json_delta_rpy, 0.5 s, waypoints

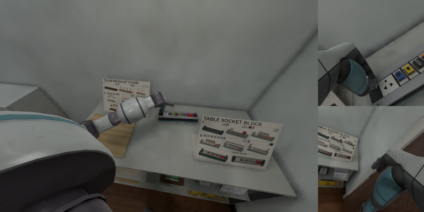R 151 -500 588, 0 0 -100, 100 0 0, 119, tips 21 -14 152, 30 130 154, 6 130 154. L 663 379 67, 2 2 -100, -89 -45 -3, 0, tips 28 -47 151, 26 -67 153, 9 -56 79. Base. Head 34 44. Camera 126 45 729, 59 40 -70, 56 -83 0

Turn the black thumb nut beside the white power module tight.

{"right": {"position": {"x": -0.6, "y": 1.4, "z": 0.6}, "rotation": {"roll": -0.1, "pitch": 0.0, "yaw": 0.0}, "thumb": {"thumb_x": 0.0, "thumb_y": 0.2, "thumb_z": 0.0}, "index": {"index_x": 0.0, "index_y": -0.2, "index_z": 0.1}, "middle": {"middle_x": -0.1, "middle_y": -0.1, "middle_z": 0.0}}, "left": {"position": {"x": -3.8, "y": 11.6, "z": -0.1}, "rotation": {"roll": -0.5, "pitch": 0.4, "yaw": 18.0}, "grip": 0.17, "thumb": {"thumb_x": -8.4, "thumb_y": 18.1, "thumb_z": 1.2}, "index": {"index_x": -4.1, "index_y": -21.0, "index_z": 1.3}, "middle": {"middle_x": 0.0, "middle_y": 1.3, "middle_z": 8.7}}, "base": {"forward": 0.0, "left": 0.2, "turn_left": 0.1}}
